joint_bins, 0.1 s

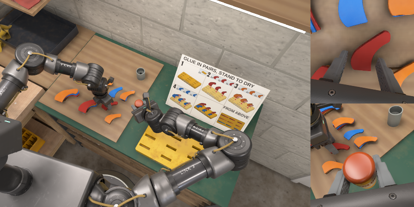R joints 94 53 -115 131 -21 -28 -82, 500 -154 159, 50 58 -64, 76 -65 0, 39. L joints 93 1 -117 86 -63 4 -32, 511 39 29, 0 0 -100, -47 -88 0, 52. Torso joints 776. Base. Camera 75 -356 1116, 43 12 -90, 29 -96 1

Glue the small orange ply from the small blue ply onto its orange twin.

128 128 128 128 128 128 128 67 132 128 131 129 125 132 131 120 128 128 128 128
